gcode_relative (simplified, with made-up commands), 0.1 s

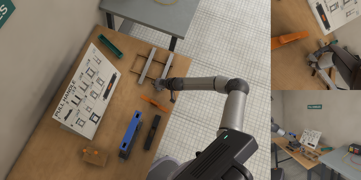R 514 -262 27, 9 -15 -99, 85 52 0, 24, tips 16 23 106, 17 55 106, 5 65 106, -8 34 55. Base. Camera 166 187 1349, 29 -23 -93, -60 -80 1

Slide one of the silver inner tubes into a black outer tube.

G91 G1 X0.0 Y0.0 Z0.0 A0.0 B0.0 C0.0 S8.9
M100 (thumb) -0.1 1.6 -1.3
M100 (index) 0.2 -1.4 -1.1
